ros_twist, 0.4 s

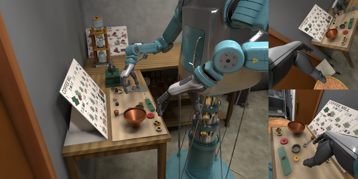R 394 -123 107, -22 30 -93, 82 58 -1, 47, tips 15 5 124, 15 89 125, 6 43 74. L 309 350 242, 0 0 -100, -86 50 0, 96, tips 15 12 123, 21 -106 124, 4 -106 125. Base. Camera 512 821 588, -12 -88 -46, -99 16 -5

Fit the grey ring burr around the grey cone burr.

right_twist: {linear: {x: -0.030, y: 0.125, z: -0.124}, angular: {x: 0.10, y: 0.06, z: 0.19}}
right_gripper: {position: 0.047}
right_thumb: {thumb_x: 0.000, thumb_y: 0.000, thumb_z: 0.000}
right_index: {index_x: 0.000, index_y: 0.000, index_z: 0.000}
right_middle: {middle_x: 0.000, middle_y: 0.000, middle_z: 0.000}
left_twist: {linear: {x: 0.000, y: 0.000, z: 0.000}, angular: {x: 0.00, y: 0.00, z: 0.00}}
left_gripper: {position: 0.096}
left_thumb: {thumb_x: 0.000, thumb_y: 0.000, thumb_z: 0.000}
left_index: {index_x: 0.000, index_y: 0.000, index_z: 0.000}
left_middle: {middle_x: 0.000, middle_y: 0.000, middle_z: 0.000}
cmd_vel: {linear: {x: 0.000, y: 0.000}, angular: {z: 0.000}}
